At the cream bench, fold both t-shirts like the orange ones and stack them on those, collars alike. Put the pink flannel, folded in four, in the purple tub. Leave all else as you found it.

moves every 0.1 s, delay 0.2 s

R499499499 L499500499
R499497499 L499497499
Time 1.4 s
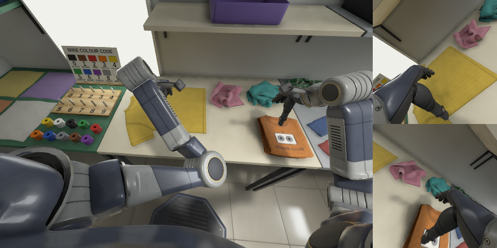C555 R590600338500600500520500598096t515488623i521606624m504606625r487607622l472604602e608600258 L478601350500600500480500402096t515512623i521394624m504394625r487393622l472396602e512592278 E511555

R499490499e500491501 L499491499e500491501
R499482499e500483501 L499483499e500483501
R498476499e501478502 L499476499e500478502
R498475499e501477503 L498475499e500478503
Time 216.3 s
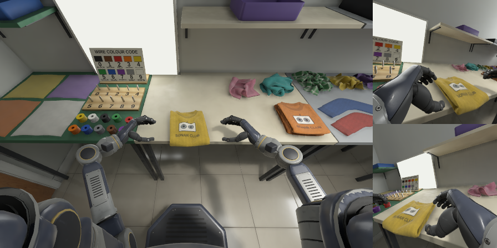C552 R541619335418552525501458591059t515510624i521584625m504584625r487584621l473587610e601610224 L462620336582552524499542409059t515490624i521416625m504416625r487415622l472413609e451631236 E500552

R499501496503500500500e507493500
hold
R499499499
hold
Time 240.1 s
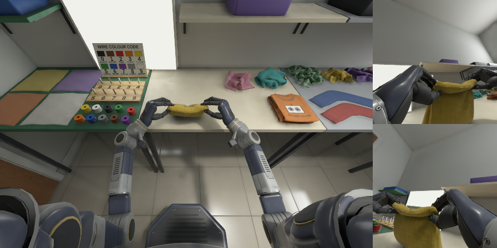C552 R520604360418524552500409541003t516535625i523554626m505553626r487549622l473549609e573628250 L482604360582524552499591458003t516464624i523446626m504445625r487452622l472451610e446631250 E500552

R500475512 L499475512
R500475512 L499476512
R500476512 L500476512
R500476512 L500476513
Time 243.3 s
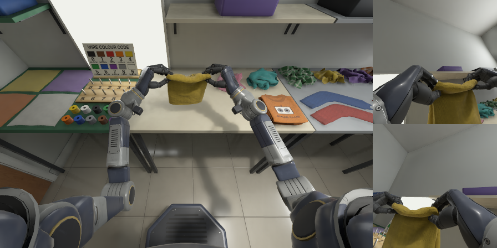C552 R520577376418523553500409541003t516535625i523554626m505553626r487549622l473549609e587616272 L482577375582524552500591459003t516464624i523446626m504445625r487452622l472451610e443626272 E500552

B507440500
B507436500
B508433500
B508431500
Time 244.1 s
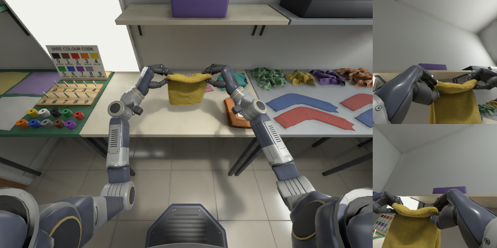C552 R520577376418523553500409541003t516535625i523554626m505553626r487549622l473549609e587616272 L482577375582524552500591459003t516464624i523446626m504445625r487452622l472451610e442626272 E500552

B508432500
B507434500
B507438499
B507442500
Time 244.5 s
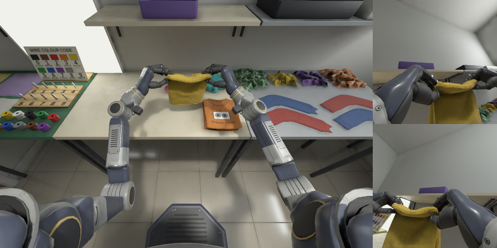C552 R520577376418523553500409541003t516535625i523554626m505553626r487549622l473549609e587616272 L482577375582524552500591459003t516464624i523446626m504445625r487452622l472451610e442626272 E500552

B507446500
B506450500
B505456499
B504463500
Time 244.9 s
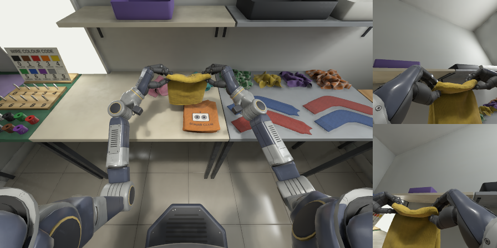C552 R520577376418523553500409541003t516535625i523554626m505553626r487549622l473549609e587616272 L482577375582524552500591459003t516464624i523446626m504445625r487452622l472451610e442626272 E500552

B503469500
B503476500
B502483500
B501490500
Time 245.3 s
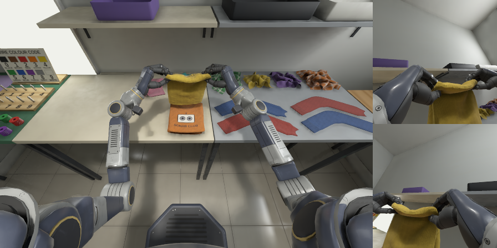C552 R520577376418523553500409541003t516535625i523554626m505553626r487549622l473549609e586616272 L482577375582524552499591459003t516464624i523446626m504445625r487452622l472451610e442626272 E500552

hold
hold
hold
hold
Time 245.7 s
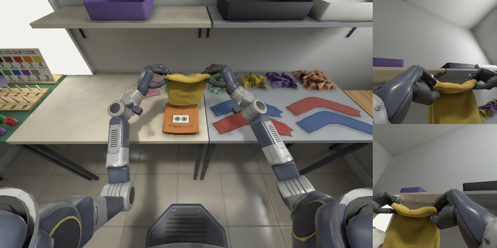C552 R519577376418523553500409541003t516535625i523554626m505553626r487549622l473549609e586616272 L482577375582524552500591459003t516464624i523446626m504445625r487452622l472451610e442626272 E500552

hold
hold
hold
hold
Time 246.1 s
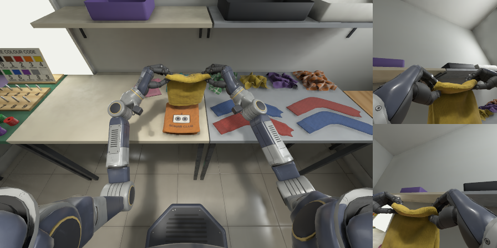C552 R520577376418523553500409541003t516535625i523554626m505553626r487549622l473549609e587616272 L482577375582524552500591459003t516464624i523446626m504445625r487452622l472451610e442626272 E500552

hold
hold
hold
hold
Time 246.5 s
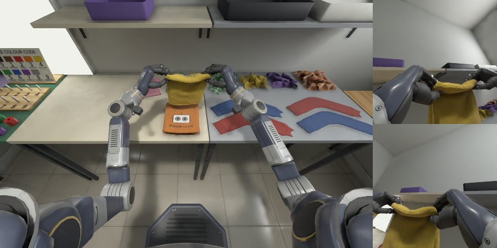C552 R520577376418523553500409541003t516535625i523554626m505553626r487549622l473549609e587616272 L482577375582524552500591459003t516464624i523446626m504445625r487452622l472451610e443626272 E500552

hold
hold
hold
hold
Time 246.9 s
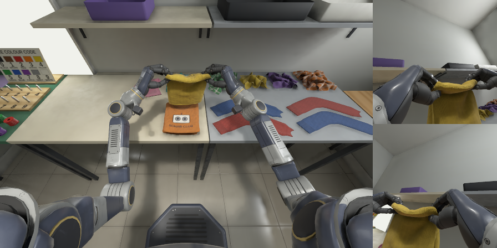C552 R520577376418523553500409541003t516535625i523554626m505553626r487549622l473549609e587616272 L482577375582524552500591459003t516464624i523446626m504445625r487452622l472451610e442626272 E500552

hold
hold
hold
hold
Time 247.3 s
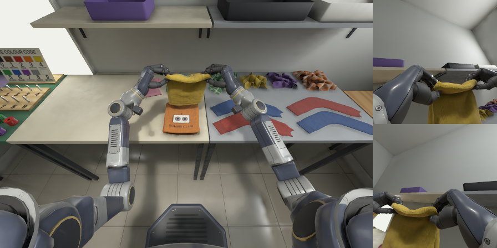C552 R520577376418523553500409541003t516535625i523554626m505553626r487549622l473549609e587616272 L482577375582524552500591459003t516464624i523446626m504445625r487452622l472451610e442626272 E500552

hold
hold
R497500502 L497500502
R493500505 L493500506
R490501507 L489501510
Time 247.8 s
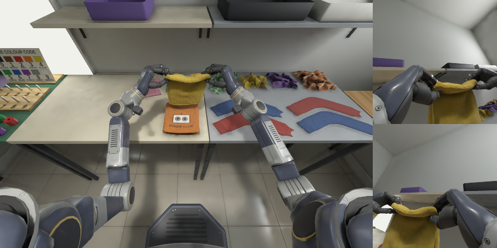C552 R520577376418523553500409541003t516535625i523554626m505553626r487549622l473549609e587616272 L482577375582524552500591459003t516464624i523446626m504445625r487452622l472451610e442626272 E500552

R488503508e486503509 L487503512
R487506508e483504509 L487506511
R487508507 L488508510
R492510504 L491510506
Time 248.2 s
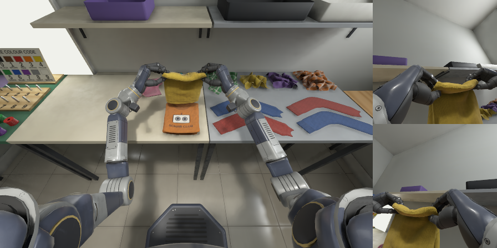C552 R515579380418523553500409541003t516535625i523554626m505553626r487549622l473549609e584617275 L477579380582524552500591459003t516464624i523446626m504445625r487452622l472451610e441624275 E500552

R496512501 L495512502
R498515497 L498516498500499500500
R500518494 L500517494
R500517491500499500500 L500517491
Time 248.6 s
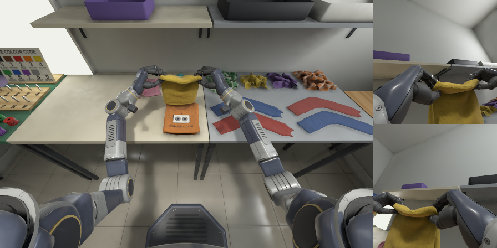C552 R512584382418523553500409541003t516535625i523554626m505553626r487549622l473549609e579618276 L474584383582523552500591459003t516464624i523446626m504445625r487452622l472451610e441624277 E500552

R500515489 L500516489
R500514487 L500514487
R500513484 L501513484
R500512483e498507483 L501512483
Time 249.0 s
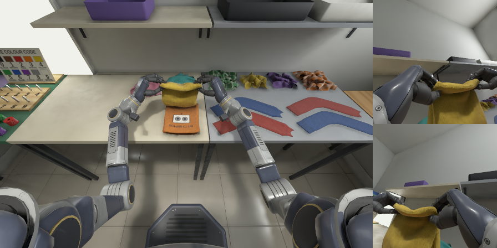C552 R512592378418523552500409541003t516535625i523554626m505553626r487549622l473549609e575622271 L474592379582524553500591459003t516464624i523446626m504445625r487452622l472451610e442626272 E500552

R500512483 L500513483
R500513483 L500513483
R500513483 L500513484
R500513484 L500512484
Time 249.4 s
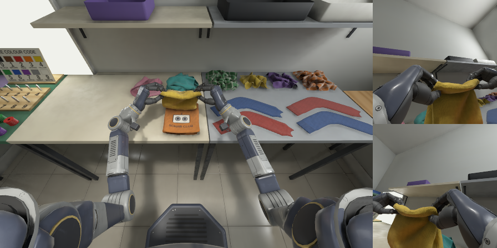C552 R512597371418523552500409541003t516535625i523554626m505553626r487549622l473549609e573625264 L474597372582523553500591459003t516464624i523446626m504445625r487452622l472451610e444629265 E500552

R500513485 L500513484
R500513485 L500514485
R500513484 L500513485
R500513485 L500513485
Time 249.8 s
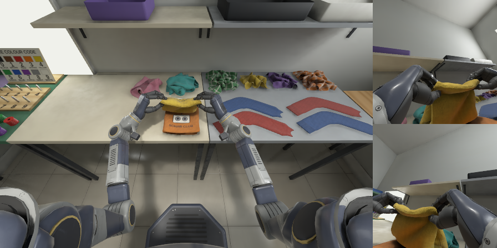C552 R512603365418523552500409541003t516535625i523554626m505553626r487549622l473549609e569629256 L474603365582524553500591459003t516464624i523446626m504445625r487452622l472451610e445630257 E500552

R500513485 L500513485
R500514485 L500514485500501500500
R500514486 L500514485
R500514486 L500514486
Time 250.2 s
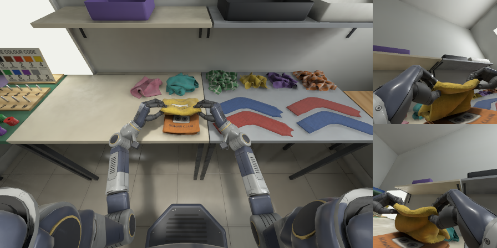C552 R512610358418523552500409541003t516535625i523554626m505553626r487549622l473549609e563631248 L474610359582524553500591459003t516464624i523446626m504445625r487452622l472451610e446631251 E500552

R501514486 L501514486
R501514486 L500514487
R500515486 L500514487
R500514488 L500514488
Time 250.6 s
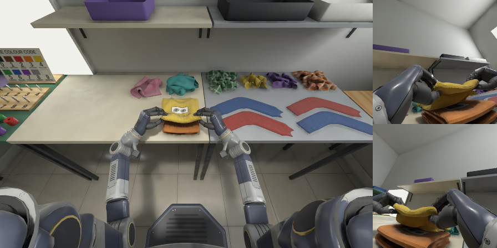C552 R512616352418523552500409541003t516535625i523554626m505553626r487549622l473549609e556631242 L474616353582523552500591459003t516464624i523446626m504445625r487452622l472451610e447632245 E500552

R500511490 L500511490
R500508493 L500508493
R500505495 L500506495
R500503497 L500503497
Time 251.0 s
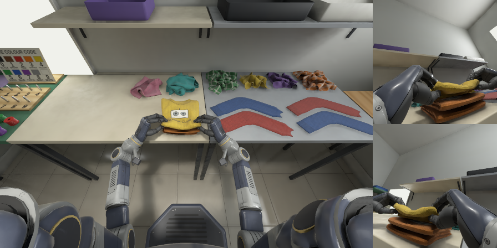C552 R512622348418523552500409541003t516535625i523554626m505553626r487549622l473549609e550631237 L474622349582523552500591459003t516464624i523446626m504445625r487452622l472451610e448631240 E500552

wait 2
Rt501521493i497489496m499494497
R500499499t500514496i497492497m499495498
hold
Rt500515495i499490497
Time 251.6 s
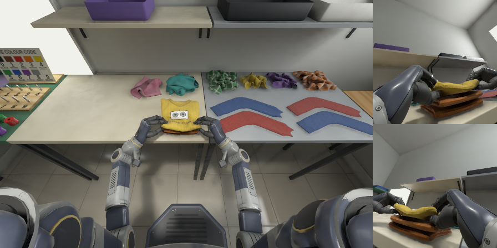C552 R512623347418523552500409541004t516535625i522554626m504554626r487549622l473549609e549631237 L474623348582523552500591459003t516464624i523446626m504445625r487452622l472451610e448631240 E500552

Rt501516495
hold
Rt501517495m501494498
Rt501516495
Rt500515495i498492497m501495498l500501501 Lt502475490i497514494l500499500
R500499499t500511497i499496498m500499498r500502500l499505501 L500499499t501484494i497508496m500504498r500497500l500496500
R501498500t499502499i499504499m500505499r500508500l499511501 L500498500t499497499i498498499m500497500r500492500l499492500
R501497500t499499499i500506499m500507499r500511500l500511500 L500497500t499503500i499495499m500495500r500492500l500491500
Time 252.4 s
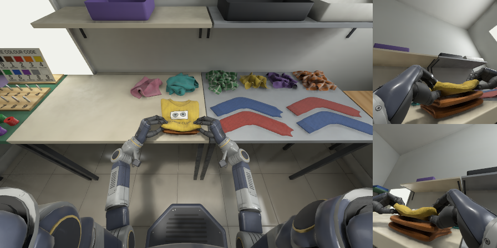C552 R512623347418523552500409541004t516534625i522554626m504553626r487549622l473549609e549631237 L474623348582523552500591459003t516464624i523446626m504445625r487452622l473450610e448631240 E500552

R500497500i500505499m500506499r501509499 L500497500t499506500i500493499m500493499r500492499l500489500
R500497500t500496499i500506499m500506500r501508499l501506499 L500497500t500506500i500494499m500494499r500492500
Rt500494499i500506499m500506500r500506500l500507500 L500497500t500507500i500493500m500494500r500491500l500493500
R500497499t500495500i500504500r500505500l500506500 L500497500t500504500i500496501l500495500
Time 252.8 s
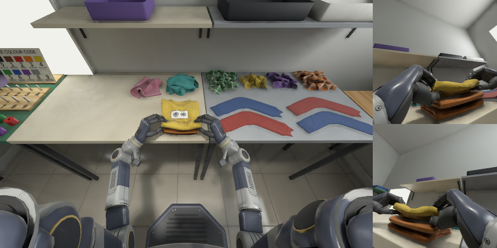C552 R512622347418523552500409541011t515533625i521560625m504560625r487559622l472560610e549631237 L474622348582524552500591459011t515466624i521440625m504440625r487443621l472440609e448631240 E500552

R500498500t500493500i500505500m500505500r500505500l500507500 Lt500504500i500496501m500496501r500494500l500494500
R500498500t500494500r500504500 L500498500m500497500r500496500
R500498500t500491500i500505500m500505500r500505500l500506500 L500497500t500505500i500496500m500495500r500495500l500494500
R501498500t500491500r500504500 L501497500r500496500
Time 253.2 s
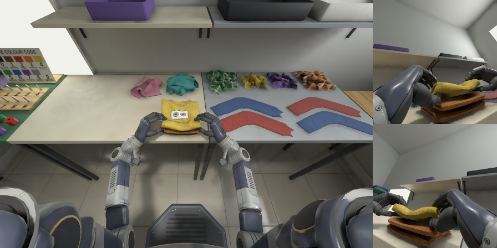C552 R512621348418523552500409541022t515528624i521566625m504566625r488566621l472568609e550631237 L474621349582524552500591459024t515473624i521433626m504434625r487434621l472432609e448631240 E500552

R501498499
hold
R500500499t499496501 L500499499
Rt499497501
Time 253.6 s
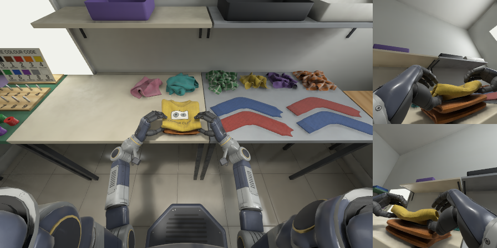C552 R512620348418523552500409541034t516522624i521571625m504571625r488571621l472574609e550631237 L474620349582524552500591459033t515477624i521430626m504429625r487429622l472427610e448631240 E500552

Rt499498501
hold
Rt499500500
R501499499i500501500m500501500r500501500l500501500 L499499499t500501500i500499500m500499500r500499500l500499500
R503499499 L497499499
R506499499t499498500i500503500m500502500r500502500l500502500 L494499499t500502500i500497500m500498500r500498500l500498500
R509499498m500502500 L491499498m500498500
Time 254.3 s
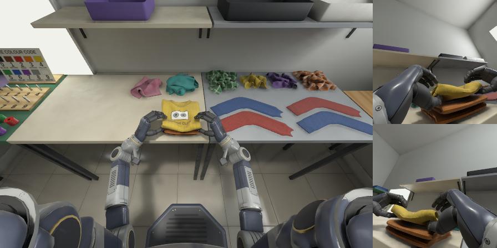C552 R512620348418524552500409541036t515520625i521571625m504571625r488572621l472574609e550631237 L474620349582524552500591459034t515478624i521429626m504429625r487428622l472426609e448631240 E500552

R512498497t499495500i500504500m500504500r500504500l500504500 L489498497t500504500i500496500m500496500r500496500l500496500
R514497497t500497500 L487497497
R514496497t500497500i500504500m500505500r500505500l500505500 L485496497t500505500i500496500m500495500r500495500l500495500
R514495497 L485496497i500497500m500497500
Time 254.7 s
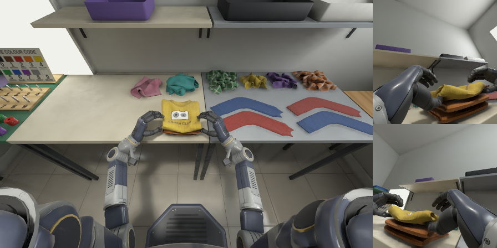C552 R516620347418523552500409541041t515518625i521574625m504574625r488574621l472576609e550631237 L471620348582523552500591459039t515480624i521426626m504426625r487426622l472424610e448631241 E500552

R515495496t501497500i500504500m500504500r500504500l500504500 L486495496t500505500i500496500m500496500r500496500l500496500
R514494495 L486494495i500497500
R513493495t500496500i500504500m500504500r500504500l500504500 L487493495500499500500t501504500i500496500m500496500r500496500l500496500
R512493494499501499500t500497500 L489493494498499500500
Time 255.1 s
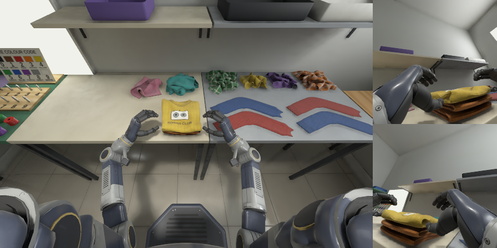C552 R523618346418523552500409541049t515515625i521578625m504579625r487579621l472581609e549631237 L464618347582523552500591459049t514485624i521422626m504421625r487421622l472419610e448632242 E500552

R511492493496502499500t500496500i500504500m500504500r500504500l501503500 L489492493496498501500t500503500i500496500m500497500r500496500l501497500
R510491491495503499500m500502500r500502500 L489491492495497501500m500498500r500498500
R510491491495504498500i500503500m500502500r500502500l500502500 L491491491495497501500t500503500i500497500m500497500r500498500l500498500
R508491492494503498500t500499500l500501500e484497496 L492491492495497502500t500502500m500498500
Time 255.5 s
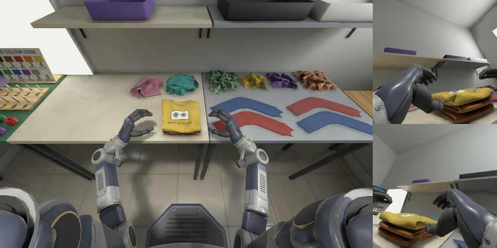C552 R528615344419526553500410543057t515511625i521582625m504583625r487583621l472586609e546631236 L459615345581526553500590456057t515489624i521418626m504417625r487417622l472414610e449631241 E500552

R505492493494503499500t500499500m500501500r500501500l500501500e487498498 L494492493495497502500r500499500
R504494495496502499500m500501500r500501500e491498497 L496494495496497501500r500499500
R502496496498501499500e495499498 L498496496497498501500
hold
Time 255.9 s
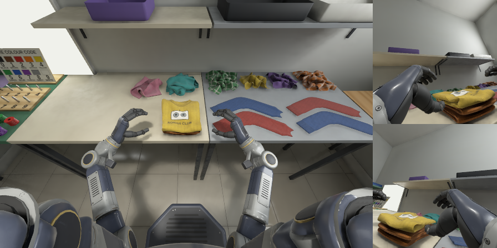C552 R532612341422532554500414551061t515509625i521585625m504585625r487585621l472588609e540630234 L455612342578532554500586450062t515491624i521415626m504415625r487415622l472412610e450631238 E500552

hold
R501499499500500500500
hold
R500500499
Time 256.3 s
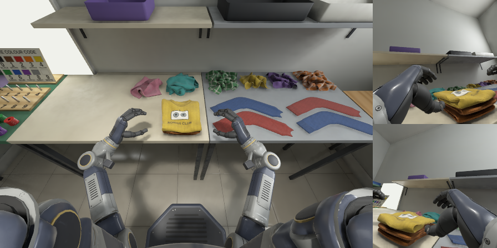C552 R532611340423534554500415553062t515509625i521585625m504585625r487586621l472588609e538630234 L454611341576534555500585447062t515492624i521415626m504415625r487414622l472412610e451631237 E500552

R500499499499500499500t500498500i500501500m500501500r500501500l500501500 L500498499499500500500t500501500i500499500m500499500r500499500l500499500
R500496499498501498500 L499496499498499501500
R501492500496503497500t500497500i500503500m500503500r500503500l500502499 L499493500496497503500t500502500i500498500m500498500r500498500l500498499
R502490500493504496500 L500490500493496505500t500502500m500498500
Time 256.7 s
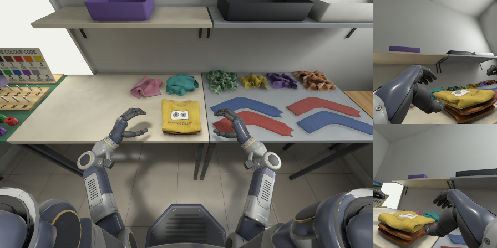C552 R532611340424535554499416554063t515508625i521586625m504586625r487586621l472589609e538630234 L454611341576535555500584446063t515492624i521414626m504414625r487414622l472411609e451631237 E500552

R502488500491504494500t500496500i500504500m500504500r500504500l500503499 L501487500491496507500t500504500i500497500m500496500r500496500l500497499
R502485501490505492500 L500485501490495508500
R501484502490506490500l499505498 L501485503489494509500t500504500i500496500m500496500r500496500l500494498
R499486503490506490500 L502486503489495510500t500503500
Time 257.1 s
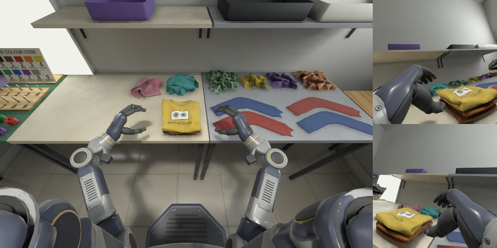C552 R533607341430547554496423563070t515504625i521589625m504589625r487590621l473589609e539630234 L454607342569547554496578437068t515495624i521412626m504411625r487411622l472411609e451631237 E500552

R498487504489506490500 L503486503490496511500t500504500i500495500m500496500r500496500l500496498
R497487505489506489500 L504487504490496511500
R497487506490505489500 L505488505490496511500t500505500i500496500m500496500r500496500l500496498
R496488507490505489500 L507489505490497512500t500503500m500497500
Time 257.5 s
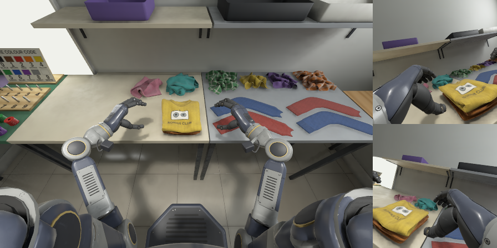C552 R533602342444566550491435576072t515503625i521590625m504590625r487591621l473590609e548631237 L454602343557566550490565425077t515499624i521407626m504407625r487406622l473407608e449632243 E500552

R495489508490505488500 L508489506490498512500t500504500i500496500m500496500r500496500l499494497
R493490510491504488500 L509490507491498512500m500497500
R493491510492504489500 L509490507492499512500t500504500i499497500m500496500r501496500l499494497
R493492509493503490500 L509492506493500511500
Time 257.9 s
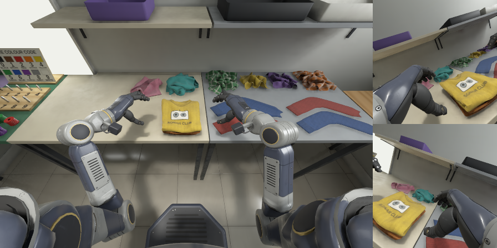C552 R532598346461582542486449585072t515503625i521590625m504590625r487591621l473589609e567630251 L457598346542581541484551416086t515504624i522402626m504403625r487402622l473405607e445630257 E500552

R494494507494503492500 L508494505495500509500i500498500m500497500r500498500l499494497
R495495505495502494500 L507496503496500506500m500499500r500499500l499495498
R496497503497501496500 L504497501498500504500
L502498500499500502500
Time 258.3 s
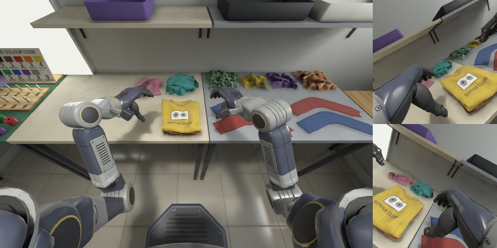C552 R529595349474590535484461591072t515503625i521590625m504590625r487591621l473589609e579621270 L460595348529590533477540411093t515507624i521399626m504399625r488399622l473402606e443627270 E500552

hold
hold
hold
B503500500
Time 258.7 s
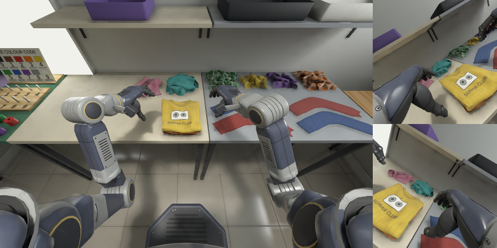C552 R529595350477591533484463591072t515503625i521590625m504590625r487591621l473589609e580619275 L461595349526591531476537410093t515507624i521399626m504399625r488399622l472399604e442625274 E500552

B513501500
B527503500
B539504501
B544504501
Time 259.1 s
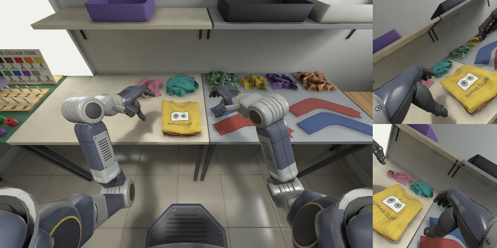C552 R529594351477591534484462591072t515503625i521590625m504590625r487591621l473589609e580619275 L461594349526591532476538411093t515507624i521399626m504399625r488399622l472399604e442625274 E500552

L499501502 B542504501
B534504500
B520502500
B506500500
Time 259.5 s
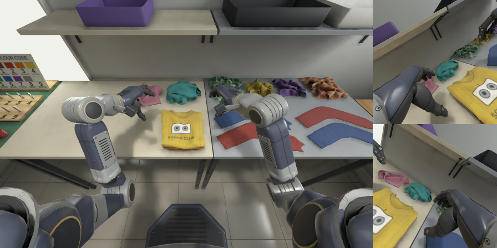C552 R529595350477592533484463591072t515503625i521590625m504590625r487591621l473589609e581618271 L461595348526591531476537410093t515507624i521399626m504399625r488399622l472399604e443625270 E500552

B500500500
hold
B502500500
B504500501
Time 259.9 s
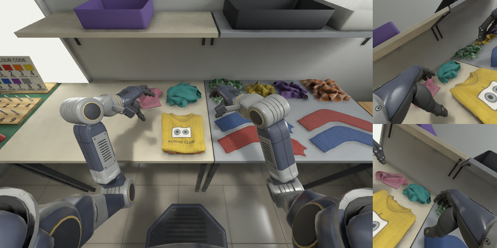C552 R529594350477591534484462591072t515503625i521590625m504590625r487591621l473589609e580619275 L461594348526591532476538411093t515507624i521399626m504399625r488399622l472399604e442625274 E500552

B506501500
B506501500
B506501500
B506500500
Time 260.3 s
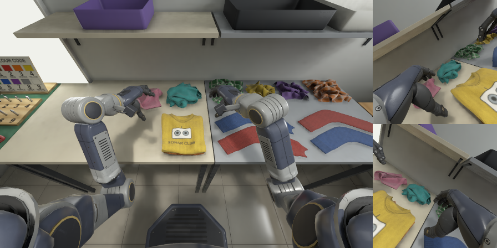C552 R529595350477591533484463591072t515503625i521590625m504590625r487591621l473589609e580619274 L461595349526591531476537410093t515507624i521399626m504399625r488399622l472399604e442625273 E500552

B507500500
B508501500
B509501500
B510501500
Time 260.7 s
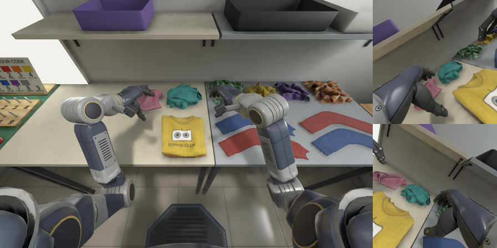C552 R529595350477591533484462591072t515503625i521590625m504590625r487591621l473589609e580619274 L461594349526591531476538410093t515507624i521399626m504399625r488399622l472399604e442625273 E500552

B510501501
B510501500
R500499499 B510501500
B510501500
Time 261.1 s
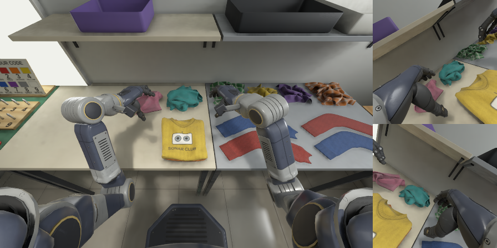C552 R529595350477591533484463591072t515503625i521590625m504590625r487591621l473589609e580619274 L461595349526591531476537410093t515507624i521399626m504399625r488399622l472399604e442625273 E500552

B510501501
B511501500
B511501500
B511501500
